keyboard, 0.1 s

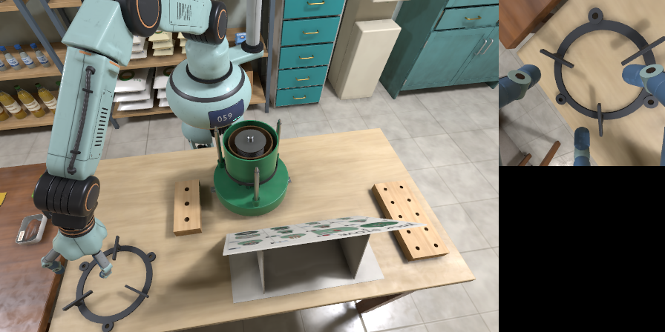R -389 615 192, -30 94 -16, 81 34 48, 86, tips 0 -52 146, 44 25 146, -44 25 146. Base. Camera 766, -1 80 61, 100 1 0

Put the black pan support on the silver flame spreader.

> a12 f10 s15 k1 q2
